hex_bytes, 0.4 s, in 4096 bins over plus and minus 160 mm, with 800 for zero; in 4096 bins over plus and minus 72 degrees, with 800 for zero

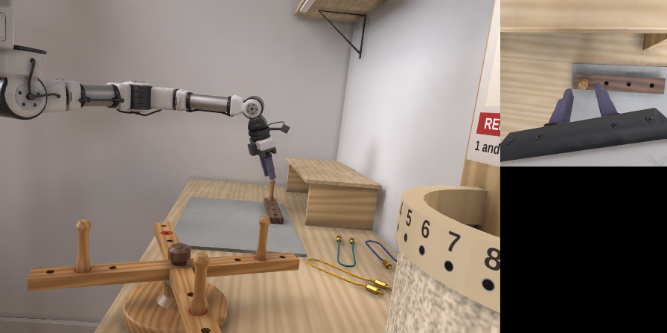R 83 215 1202, 33 94 10, 29 0 -96, 38. Base. Camera 331, 1 16 99, 100 -9 0

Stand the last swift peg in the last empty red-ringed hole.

8027F784A800800800A70800800800
